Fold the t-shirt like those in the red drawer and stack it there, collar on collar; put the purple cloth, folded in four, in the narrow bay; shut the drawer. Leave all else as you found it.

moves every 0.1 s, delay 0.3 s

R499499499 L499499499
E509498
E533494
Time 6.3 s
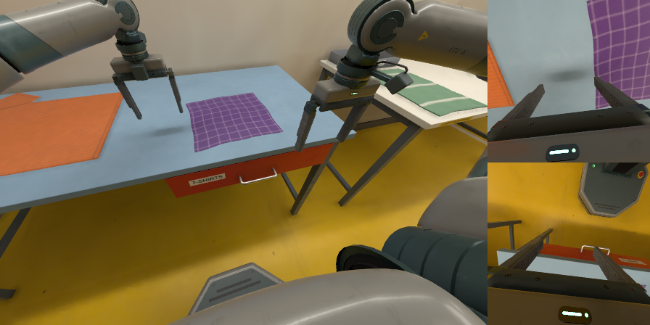C549 R554582336500600500404500473128e635528315 L427582379500600500596500527128e383527306 E483549

E567489
E601483
E626479
E636477
E631478
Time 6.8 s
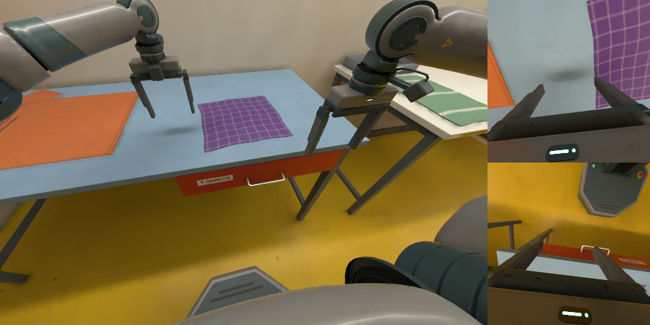C548 R565582329500600500401500483128e643529300 L443583385500600500599500517128e392528318 E489548

E609482
R499499499 L499499499 E575487
hold
hold
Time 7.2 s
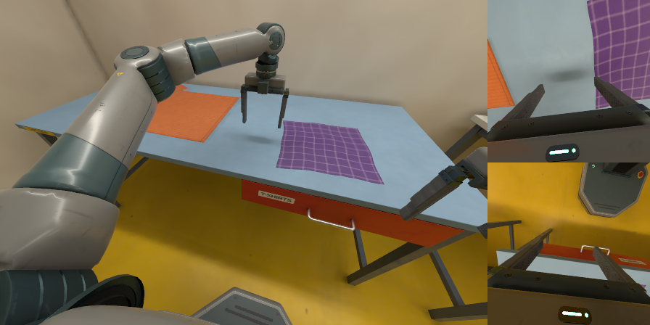C543 R606584280500600500407500536128e659530215 L529585390500600500593500464128e451530358 E520543

hold
hold
hold
hold
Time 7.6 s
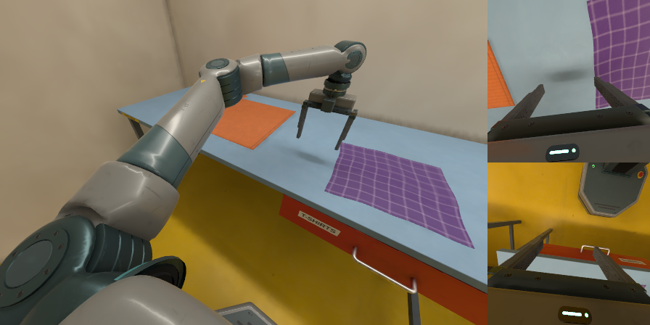C541 R616585250500600500419500558128e650531174 L569585377500600500581500442128e485531365 E535540

hold
B497502500
B490505500
B479511500
B469517500
B459522500
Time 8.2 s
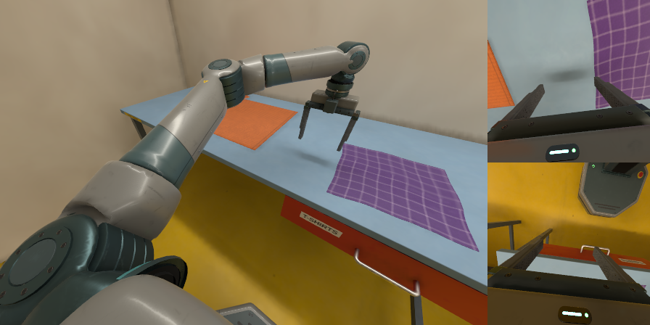C540 R616585250500600500419500559128e649531173 L570586376499600500581500441128e486530365 E535540

B452526500
B446529500
B442531500
B439532500
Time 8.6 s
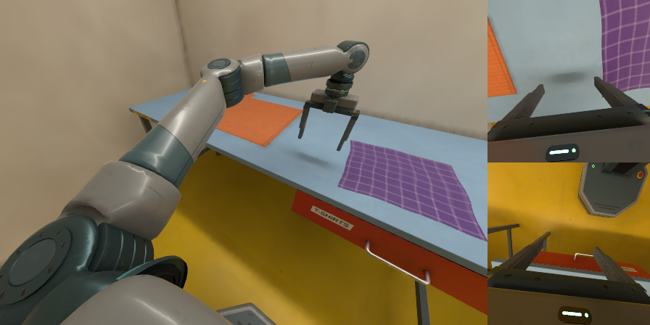C540 R615585249500600500419500559128e652531174 L569585376500600500581500441128e488530366 E535540

B439533500
B440532500
B444530500
B450526500
